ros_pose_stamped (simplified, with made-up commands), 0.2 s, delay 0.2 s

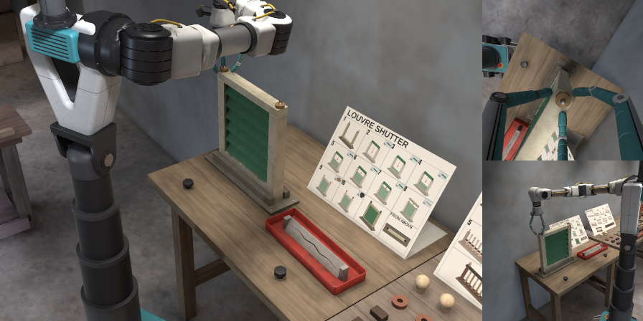R 625 -5 360, 0 0 -100, 91 -41 0, 43, tips 0 -27 199, 23 14 199, -26 15 199. Base. Camera -870 -965 1206, 71 42 -56, 52 -86 0
pose: {position: {x: 0.6247, y: -0.0053, z: 0.3599}, orientation: {x: 0.840, y: 0.543, z: -0.002, w: 0.000}}
gripper: {position: 0.0431}
thumb: {thumb_x: 0.0000, thumb_y: -0.0269, thumb_z: 0.1990}
index: {index_x: 0.0233, index_y: 0.0138, index_z: 0.1993}
middle: {middle_x: -0.0259, middle_y: 0.0149, middle_z: 0.1992}
base: {forward: 0.0000, left: 0.0000, turn_left: 0.000}

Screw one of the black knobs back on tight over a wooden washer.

pose: {position: {x: 0.6186, y: -0.0045, z: 0.3899}, orientation: {x: 0.828, y: 0.561, z: -0.003, w: -0.001}}
gripper: {position: 0.0503}
thumb: {thumb_x: 0.0000, thumb_y: -0.0319, thumb_z: 0.1990}
index: {index_x: 0.0278, index_y: 0.0158, index_z: 0.1993}
middle: {middle_x: -0.0277, middle_y: 0.0159, middle_z: 0.1998}
base: {forward: 0.0001, left: 0.0000, turn_left: 0.000}
